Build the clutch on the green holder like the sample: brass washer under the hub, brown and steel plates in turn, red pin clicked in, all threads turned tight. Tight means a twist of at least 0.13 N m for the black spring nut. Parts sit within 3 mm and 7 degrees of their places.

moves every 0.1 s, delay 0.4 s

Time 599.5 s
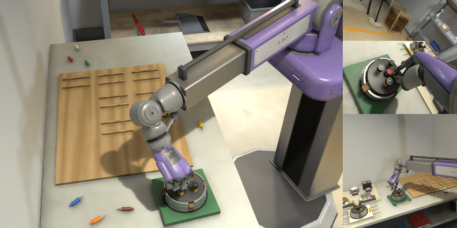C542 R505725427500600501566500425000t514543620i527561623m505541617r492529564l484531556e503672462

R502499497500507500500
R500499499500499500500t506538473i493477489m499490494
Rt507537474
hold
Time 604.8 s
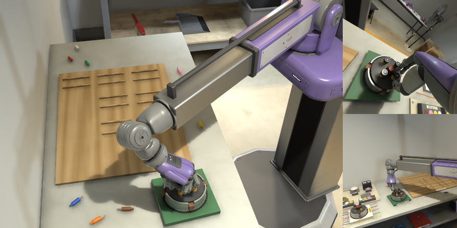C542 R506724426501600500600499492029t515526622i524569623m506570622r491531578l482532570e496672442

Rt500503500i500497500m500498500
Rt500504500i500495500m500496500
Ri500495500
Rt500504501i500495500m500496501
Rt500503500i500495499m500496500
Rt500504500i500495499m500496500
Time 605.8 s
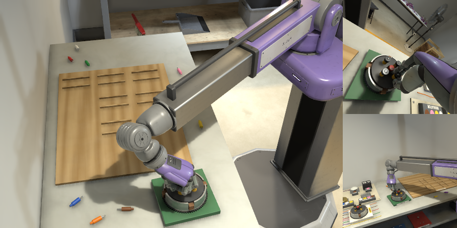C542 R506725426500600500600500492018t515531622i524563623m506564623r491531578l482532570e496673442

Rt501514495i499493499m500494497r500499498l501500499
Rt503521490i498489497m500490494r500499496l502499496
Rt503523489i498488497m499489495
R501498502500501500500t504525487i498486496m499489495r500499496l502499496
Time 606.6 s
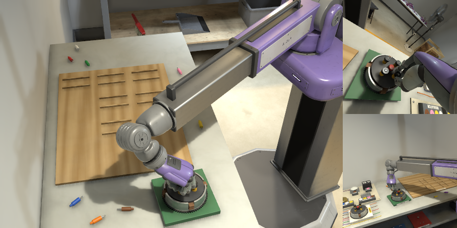C542 R506725426500600500600499492005t515539621i523563623m505554620r492530575l483531566e496673442

R501498502500505501500m500494497r500499496
R502498502500506501500t510537475i495470488m500493497r500499496l500500498
R502499501500508500500t511536476i496468488m500496500r500499496l500501498
R501499502500509500500
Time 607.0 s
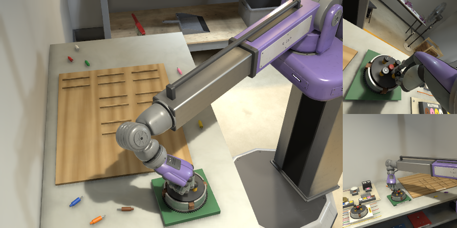C542 R506725426501600500599499489000t513541620i524563623m505548618r492529571l484530561e495673443

R502499502499510500500t510536476i494470488m499490493r500500497l500501499
R501499502499510500500
R501499501500511500500
R501499501500512500500
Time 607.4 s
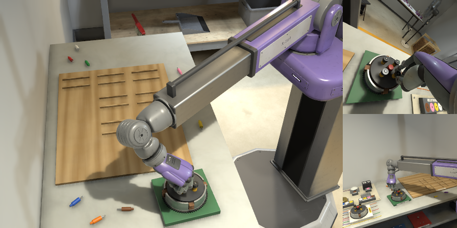C542 R506725426500600500598500482000t513542619i525563623m506545617r492528567l483530558e496673445

R501499502500514501500t512536476r500501498
R501499502500515501500
R501499502500517500500
R501499501499517500500
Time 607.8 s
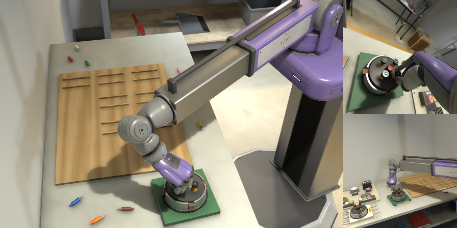C542 R506725426501600500595499469000t512542620i525563623m505544617r492528565l483531557e496673449

R502499501499515500500
R502498501499511500500t513536476i494470488
R502498501500508500500
R502499501500506500500
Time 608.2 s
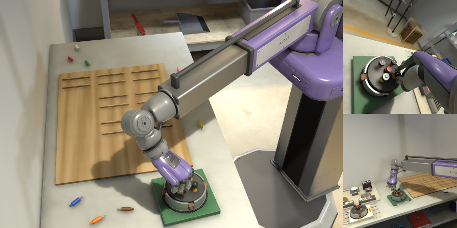C542 R505725426500600500586500448000t512542620i525563623m505545617r492529564l483531557e498673454

R502499501500506500500t514536475i494469487
R501499501499506500500
R501499501500506501500
R502499501500506501500
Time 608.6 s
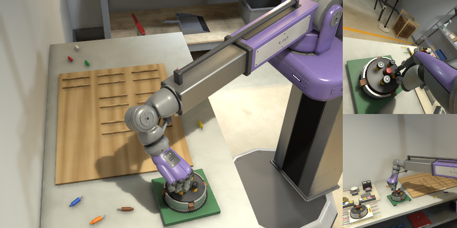C542 R505725426500600500578500437000t511542620i525562623m505545617r492529564l483531557e500673458

R502498501500507500500t515536476
R502498501499507500500
R501499501499506500500
R501499501500506500500
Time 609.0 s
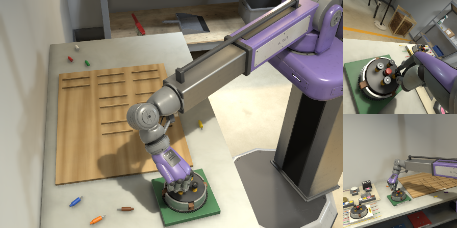C542 R505725427500600500573500432000t511542620i525563623m505545617r492529564l483531557e501673459

R501499501500500500500t516536475i494468486
hold
hold
hold
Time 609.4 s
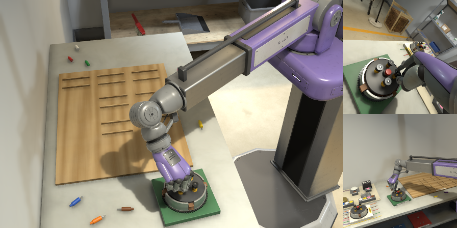C542 R505725427500600500568500426000t511542620i525563623m505545617r492529564l483531557e503673461

hold
Rt515532480i494472489m499492495
Rt507514494i497488497m500497498
Rt499500500i499500500m500501500r500500499
Rt500499500i499501500r500499500
Ri499501500r499500500
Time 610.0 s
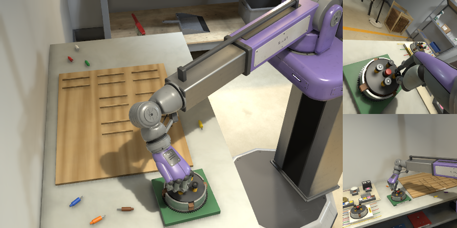C542 R505725427500600500569500427000t512542620i525563623m505545617r492529564l483531557e502673461

Rt501499500i499500500m500501500r500501500
Rt501499499i500501500m500503500r500501500
Rt501494500i500505500m500510502r500500502l500500502
Rt502490500i499509499m500517504r500499505l500500506
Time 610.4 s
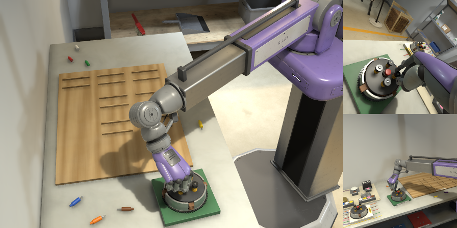C542 R505725426500600500568500427001t511539620i526565623m505546618r492528565l483531557e502673461

R501498502t502489501m501522506r500499506l500499507
Rt502493501i499503500m501523506r499502508l499501506
Ri499499500m501513503l500500503
Ri500497501m500502501r499502505l500501502
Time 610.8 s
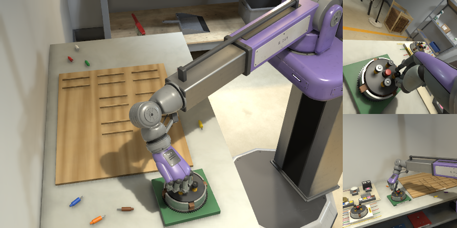C542 R505725426500600500568500427009t512535620i525568623m505549617r492529566l483531558e503673461

R500499501i500497500m500497500r500501503l500501506
Ri500497500
Rr500501501
hold
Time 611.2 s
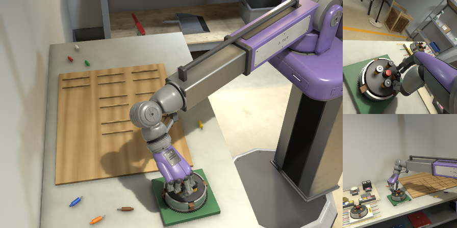C542 R506725427500600500568500427032t514526621i524573623m506573623r491530575l482531565e503673461

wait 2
R500493502500503500500
R500486502500507500500
R499484506500518500500
R498487512500530500500
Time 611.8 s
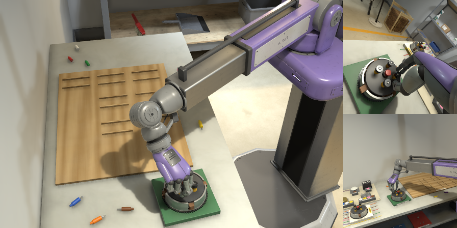C542 R506725426500600500568500427029t514526621i524569623m506570623r491532578l482532570e503673461

R497492520500542500500
R496496524500547501500
R497501521499542501500
R498506516499532501500
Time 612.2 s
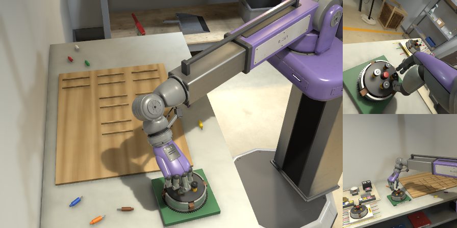C542 R505721427500600500556500417029t514526621i524569623m506570623r491532578l482532570e504669464

R499507509500518500500
R499504504500508500500
R500501501500502501500
hold
